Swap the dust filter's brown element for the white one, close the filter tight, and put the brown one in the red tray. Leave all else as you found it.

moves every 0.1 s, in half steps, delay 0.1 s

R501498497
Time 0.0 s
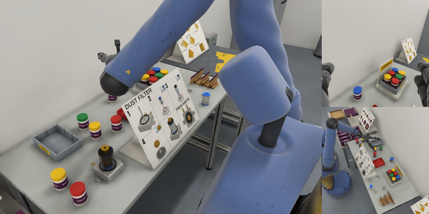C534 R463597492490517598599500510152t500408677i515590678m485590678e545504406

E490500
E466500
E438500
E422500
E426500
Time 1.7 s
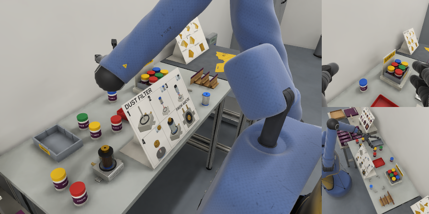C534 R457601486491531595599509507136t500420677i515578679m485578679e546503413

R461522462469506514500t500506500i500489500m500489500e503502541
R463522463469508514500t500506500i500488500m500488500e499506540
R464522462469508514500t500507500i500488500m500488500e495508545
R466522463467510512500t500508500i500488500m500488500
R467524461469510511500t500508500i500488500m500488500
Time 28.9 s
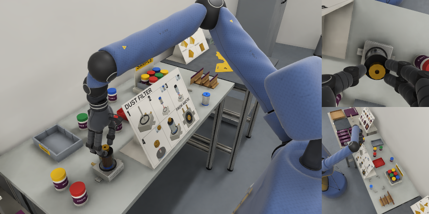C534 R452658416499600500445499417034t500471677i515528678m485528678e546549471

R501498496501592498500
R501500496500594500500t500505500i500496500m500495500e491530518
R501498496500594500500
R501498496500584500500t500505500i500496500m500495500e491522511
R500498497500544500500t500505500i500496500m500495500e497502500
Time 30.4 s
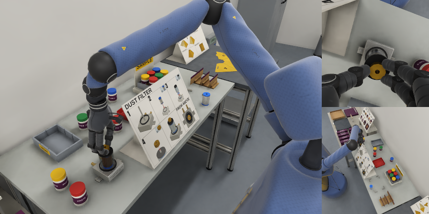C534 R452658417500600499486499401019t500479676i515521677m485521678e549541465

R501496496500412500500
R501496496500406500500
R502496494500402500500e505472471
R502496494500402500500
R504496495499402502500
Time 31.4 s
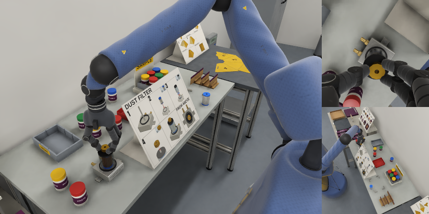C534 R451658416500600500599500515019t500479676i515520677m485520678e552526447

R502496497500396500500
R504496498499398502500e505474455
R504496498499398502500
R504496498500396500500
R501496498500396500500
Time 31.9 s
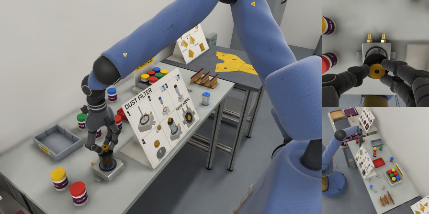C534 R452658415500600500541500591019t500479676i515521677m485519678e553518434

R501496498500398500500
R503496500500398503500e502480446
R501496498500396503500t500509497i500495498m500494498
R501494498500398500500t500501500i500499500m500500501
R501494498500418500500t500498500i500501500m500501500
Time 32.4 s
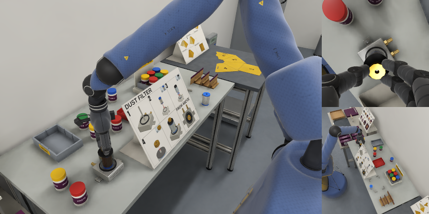C534 R453658416500600500439500580021t500477677i515522678m485521679e554512419

R498496499500458500500t500497500i500502500m500502500
R500498497t500497499i500503499m500504499
Rt500495500i500505500m500506500
Ri500503501m500506500
R500498497500506500500i500502501m500503500
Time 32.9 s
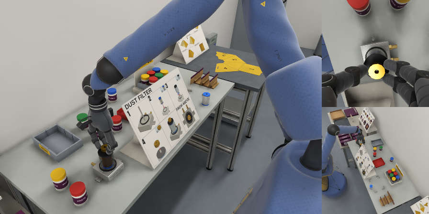C534 R452658416500600500431500572032t500472677i515526678m485527678e554512416

R500498497500540500500e497512539
R500498497500580500500i500501500
R500498497500600500500
R498498496500604500500
R498498496501602498500
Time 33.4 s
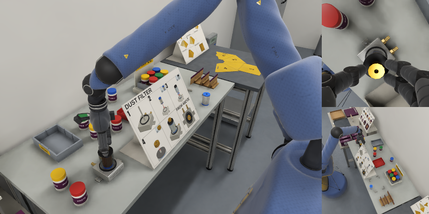C534 R452658415500600500496500600034t500471677i515527678m485528678e555516430

R498498496501602498500e489524543
R498498496501602498500
R500500497501602498500
R498500499500602500500
R498498499500602500500e491528541
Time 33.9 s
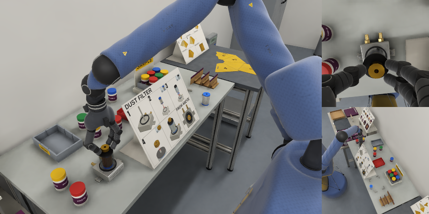C534 R452658415500600499581501558034t500471677i515528678m485528678e553523444

R500498500501602498500
R500498497501602498500
R501500498501602498500
R500498500501600498500e488532534
R500498500501598498500
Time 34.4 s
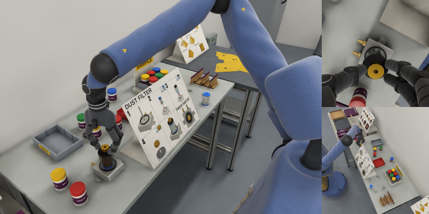C534 R452658416500600499594500465034t500471677i515528678m485528678e551531455

R502498497501598498500
R501498498501598498500e489530530
R501500498501598498500
R502500497501598498500
R502500497500598500500e490532525
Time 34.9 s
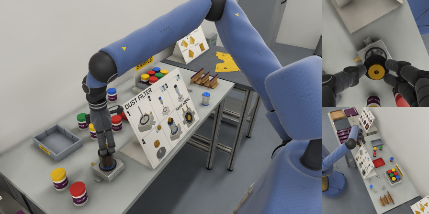C534 R452658416500600500525500403034t500471677i515528678m485528678e549540464

R502498497500598500500
R502496497501596498500
R501498496501594498500e487530520
R501500496500594500500
R501498496500594500500e490528520
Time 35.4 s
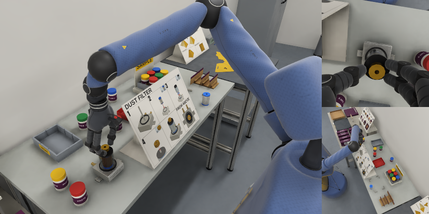C534 R452658416499600500437499422034t500471677i515528678m485528678e547548471

R501498496501594498500
R501498496501594498500e487528513
R501500496500594500500t500501500i500499500m500499500
R501498496500594500500t500505500i500495500m500495500e490526515
R501498496501592498500
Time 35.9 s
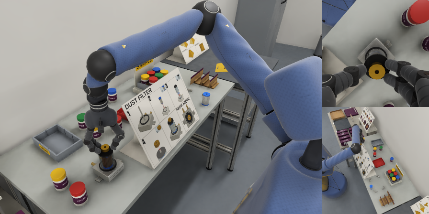C534 R453658416500600500400500502031t500473677i515526678m485526678e544555475

R499498494500576500500t500505500i500495500m500495500e491518508
R501500496500536500500t500505500i500495500m500495500e500502500
R501498498500490500500t500505500i500501500m500495500e508474483
R501498498500450500500t500501500i500499500m500499500e512462479
R501496498500426500500t500506497i500494498m500496498
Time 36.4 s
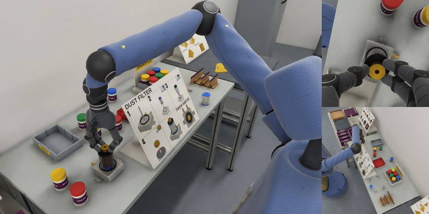C534 R453658416500600500402500518022t500478677i515524678m485521679e545551473

R500498497500414500500t500512495i500488496m500491496e507478485
R498498499500408500500t500517493i500484495m500486495
R500496497499406502500i500486495e508476483
R500496497499406502500
R500496497500408500500
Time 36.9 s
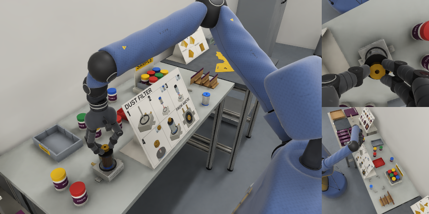C534 R452658416500600500423500436018t500480676i515521678m485520678e548544468

R500496497500412500500e506476477
R501496496500416500500e504486488
R501496496502412501500
R501496496500406500500
R501496496500404500500e506476477
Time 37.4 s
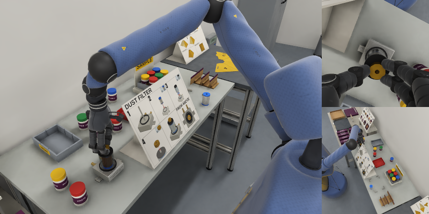C534 R452658417500600500498500400018t500479676i515521678m485520678e549539463

R501496496499402502500
R502496494500402500500e506472469
R502496494500400500500
R502494494500402500500e506472467
R502494494500402500500
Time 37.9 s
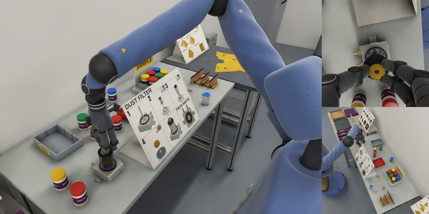C534 R451658416500600500581500441018t500479676i515520677m485519678e551531454

R502494494500402500500e506472464
R502492497499400502500
R504492495499398502500e508470458
R504492495500398500500
R504490495500398500500
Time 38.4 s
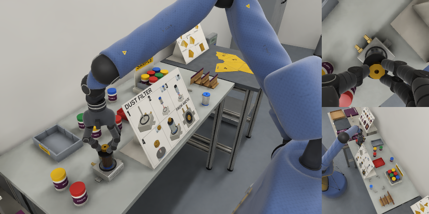C534 R451658415501600500591500542018t500479676i515520677m485519678e553522442

R502490497500396500500
R502490497500398503500e504474450
R502492497499398502500e505476448
R502498497500398500500
R500498497500398500500
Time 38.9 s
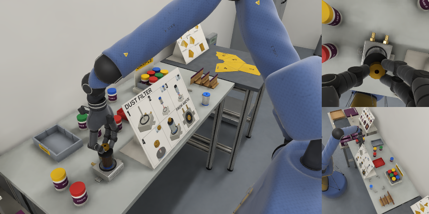C534 R452657415500600500524500597018t500479676i515520677m485519678e555515428

R501498496500398500500
R502496497499398502500
R504496498499396502500e498486448
R501496498500414500500
R500496497500456500500
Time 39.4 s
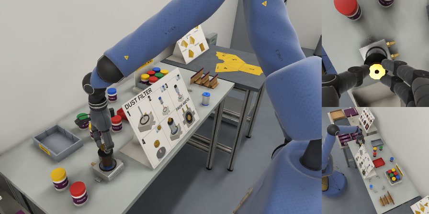C534 R453657415500600500435500576018t500479676i515520677m485519678e555511413

R500498497500488500500
hold
Rt500513495i500491497m500491497
R501490496t500512495i500492497m500492497
R502470494500506500500e513498526
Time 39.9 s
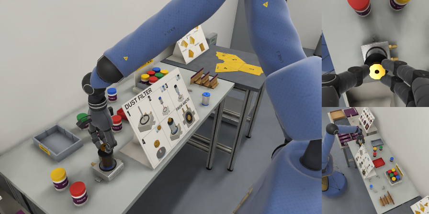C534 R453656415500600500431500573018t500479676i515521678m485519678e555510413

R503462490500514500500t500512496i500492498e520500549
R508478483500524500500e510510564
R512498479500534500500t500513495i500490497m500490496e500522574
R510506477500538500500t500515494i500488496m500488496e493530576
R510508475501536498500t500516493i500486495m500487495e488532567
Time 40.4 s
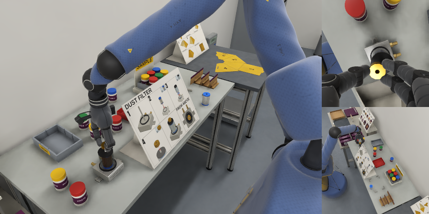C534 R455653411500600500455500589018t500480676i515521678m485520678e558514430

R511510473501536498500
R514512473501536498500
R513512474500536500500
R511512476500536500500
R511514476500536500500
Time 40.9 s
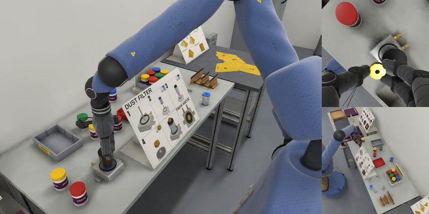C534 R458656405500600500485500599018t500480676i515521678m485520678e556518438

R510514475500536500500
R511514473500536500500
R513516474501536498500
R513516474501536498500
R511518476500536500500
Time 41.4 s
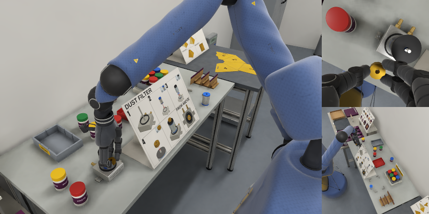C534 R461661399500600500520500598018t500480676i515521678m485520678e553522442

R511520476500536500500e484518513
R511520476500536500500e484518510
R513524474500536500500e482520514
R513530474500538500500
R510540475500536500500
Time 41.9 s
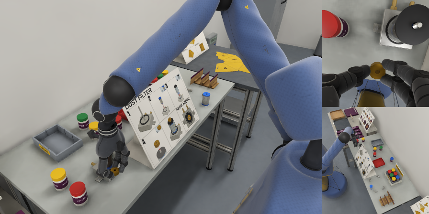C534 R464668393500600500553500585018t500480676i515521678m485520678e548527446

R509554479500530500500
R507570485500520500500
R503572492500510500500e457542509
R501554496e469530504
R502530497
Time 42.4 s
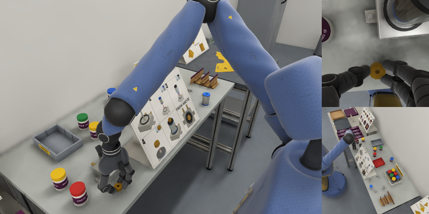C534 R466686390500600500567500574018t500480676i515521678m485520678e538537448

R502512497
hold
hold
Rt500509497i500492498m500492498
Rt500502500i500499500m500499500
Rt500499500i500501500m500501500
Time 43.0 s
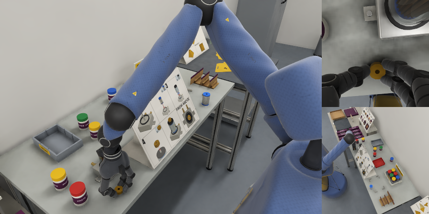C534 R466687390500600500567500575019t500479676i515521678m485520678e537538448

Rt500498500i500503500m500502500
Rt500497500i500503500m500503500
Rt500495500i500505500m500506500
Rt500493500i500506500m500507500
Rt500493500i500506500m500506500
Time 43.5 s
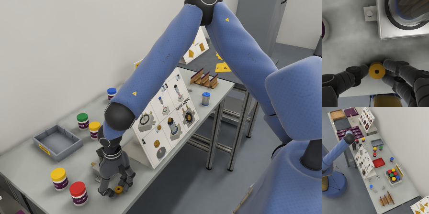C534 R466687390500600500567500575032t500472676i515527678m485527678e537538449

Rt500495500i500505500m500505500
Rt500497500
R500488497t500490500i500511500m500511500
R500460497t500480500i500520500m500520500
R496432505502498501500t500482500i500518500m500518500
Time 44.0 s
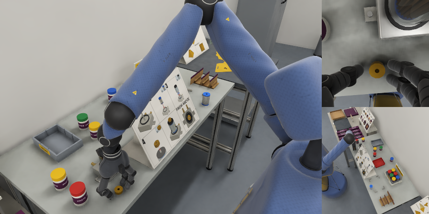C534 R466684390500600500567500575057t500460677i515539678m485539678e539536449

R491414521505496507500t500490500i500510500m500510500e550452491
R483406535509492512500i500503500e561446487
R474412549510488516500e561448490
R467422561514486518500e557456492
R464428568517484521500e555462492
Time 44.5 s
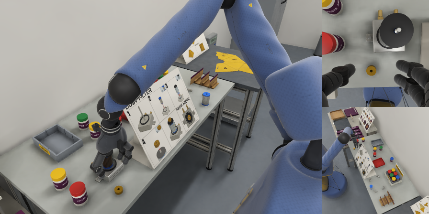C534 R459658404485599509558502581076t500450676i515549678m485548678e556522446

R465442567517484521500e548470494
R471460556515486520500
R479480540512490514500
R489492517
R496498502503500502500
